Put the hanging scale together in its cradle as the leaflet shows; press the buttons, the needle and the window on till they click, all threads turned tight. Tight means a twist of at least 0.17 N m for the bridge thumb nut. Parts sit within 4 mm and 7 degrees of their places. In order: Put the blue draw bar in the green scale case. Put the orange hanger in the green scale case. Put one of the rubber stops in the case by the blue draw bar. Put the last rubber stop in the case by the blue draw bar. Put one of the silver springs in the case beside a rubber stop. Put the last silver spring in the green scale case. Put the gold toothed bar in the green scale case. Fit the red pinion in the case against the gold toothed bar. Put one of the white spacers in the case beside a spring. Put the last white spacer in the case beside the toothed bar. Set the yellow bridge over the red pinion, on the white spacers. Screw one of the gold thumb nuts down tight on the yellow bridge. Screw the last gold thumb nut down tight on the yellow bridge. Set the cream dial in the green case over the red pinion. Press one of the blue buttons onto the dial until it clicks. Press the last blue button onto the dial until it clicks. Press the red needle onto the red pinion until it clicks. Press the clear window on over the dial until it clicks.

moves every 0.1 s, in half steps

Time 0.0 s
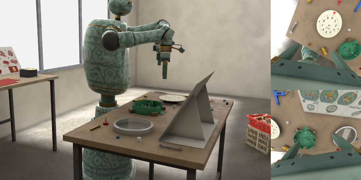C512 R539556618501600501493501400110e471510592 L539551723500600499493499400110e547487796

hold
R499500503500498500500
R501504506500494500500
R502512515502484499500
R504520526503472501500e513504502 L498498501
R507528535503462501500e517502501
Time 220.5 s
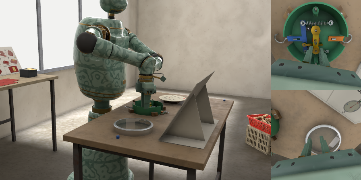C512 R513588579500600501533501406027e449510553 L515603638500600498579499439022e532544710

L498500501500500500505
hold
hold
L500500500500492500500
L500498500500450500500e498504501
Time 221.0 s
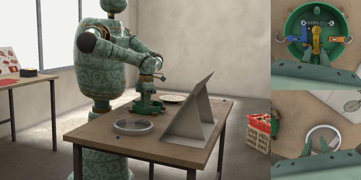C512 R513588579500600501533501406027e449510553 L515603638500600498583499444027e532544710

L500498500500406500500
L500500500500384500500
L500500500501380502500
L500498500501378502500
L500498500500378500500
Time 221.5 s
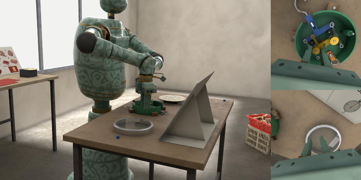C512 R513588579500600501533501406027e449510553 L515603638499600498589501546027e533543709

L498500501500380500500
L498500501500380500500
L501498502500380500500e501498502
L500498500500378500500
L498500501501378502500
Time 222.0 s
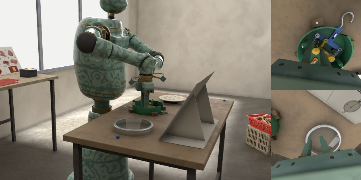C512 R513588579500600501533501406027e449510553 L515603638500600498499502600027e534541709

L498500501501380502500
L498500501500380500500
L500498500500380500500
L500498500500380500500
L500498500498380501500
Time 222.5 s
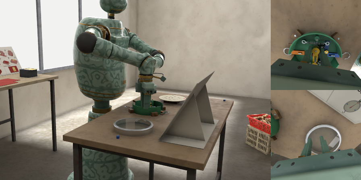C512 R513588579500600501533501406027e449510553 L515603638500600498410501544027e535539708

L498500501499378503500e503498501
L501500502501378502500
L501500502501380502500
L500498500500380500500
L498498501500378500500
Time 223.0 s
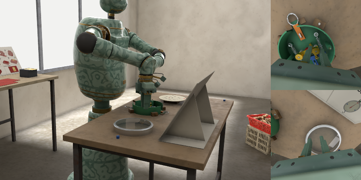C512 R513588579500600501533501406027e449510553 L515603638500600498420499440027e536537708

L498498501501378502500
L500498500499378503500e502494499
L500500500500380500500
L498500501500380500500
L498500501500386500500
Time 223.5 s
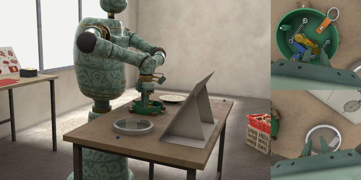C512 R513588579500600501533501406027e449510553 L515603638500600498507498400027e536534707

L500498500500428500500
L500498500500474500500
hold
hold
L499500503500500500489
hold
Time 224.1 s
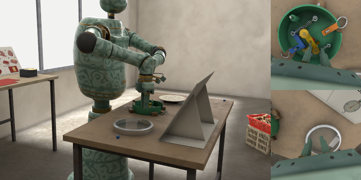C512 R513588579500600501533501406027e449510553 L515603638500600498539499408027e537533707

hold
hold
L500500500500508500500
L500500500500542500490
L500500500500578500500
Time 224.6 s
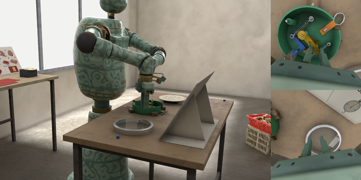C512 R513588579500600501533501406027e449510553 L515603638500600499519499402023e536533707

L500500500500596500500
L500500500500602500500
L500500500499602498500
L500500500499602498500
L500500500500602500500
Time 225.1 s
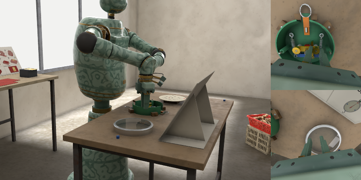C512 R513588579500600501533501406027e449510553 L515603638500600498440499420023e536535708

L500500500500602500500
L500500500500602500500
L500500500499598498500
L500500500499574498500
L500500500500548500500
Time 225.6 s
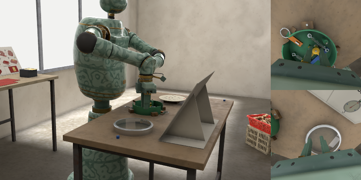C512 R513588579500600501533501406027e449510553 L515603638500600498400500496023e535537708

L500500500500536500500
L500500500500534500500
L500500500500532500500
L498500501500532500500
L498500501500532500500
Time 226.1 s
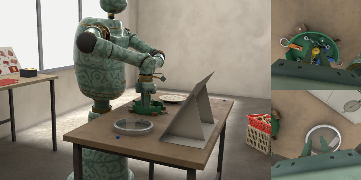C512 R513588579500600501533501406027e449510553 L515603638500600498404500527023e535538709

L498500501500532500500
L498500501500534500500
L498500501499534498500
L498500501499532498500
L498500501500532500500
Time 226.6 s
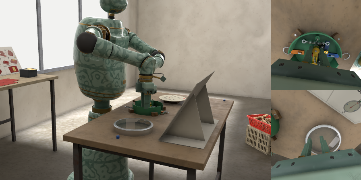C512 R513588579500600501533501406027e449510553 L515603638500600498414501552023e535539709

L498500501500534500500
L498500501500534500500
L498500501500532500500
L498500501500532500500
L498500501500532500500
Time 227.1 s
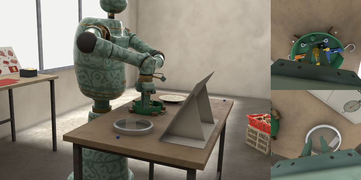C512 R513588579500600501533501406027e449510553 L515603638500600498434501575022e535539709

L498500501500534500500
L498500501500534500500
L498500501500532500500
L498500501500524500500
L498500501500516500500
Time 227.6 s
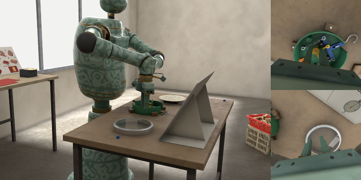C512 R513588579500600501533501406027e449510553 L515603638499600498458501591022e534540709

L500500500500514500500
L500500500500496500500
hold
hold
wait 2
R500500500500500500507 L500500500500498500512
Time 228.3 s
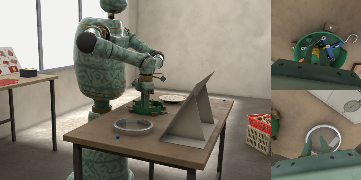C512 R513588579500600501533501406027e449510553 L515603638499600498458501591022e534540709

hold
hold
R498498501 L498498501
R501498506500498500500 L498492501
R507500519500494500500 L500478500
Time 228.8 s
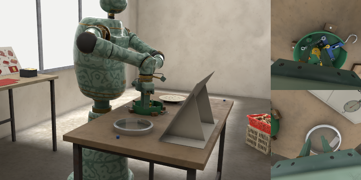C512 R513588579500600501534501406034e449510553 L514603638499600498457501590034e534539709

R516502539500488500500 L501466502
R527502561500482500500 L502456508
R535502582500476500500 L510458520500496500500
R542504598500470500500 L522476541500488500500
R548506611499466498500 L533492564500480500500
